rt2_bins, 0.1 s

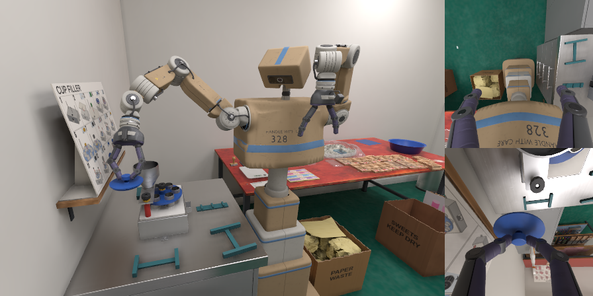R 280 -677 1133, 51 -10 -85, 19 98 0, 20, tips 0 -19 146, 0 18 146. L 283 -15 1231, 0 0 -100, 0 -100 0, 126, tips 0 75 146, 0 -74 147. Base. Camera 941 -549 1409, -92 24 -30, 25 97 0

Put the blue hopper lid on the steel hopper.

0 120 129 132 128 129 142 244 128 128 128 128 128 128 128 128 128 128 128 128 0 128 128 128 128 128 128 128 128 128
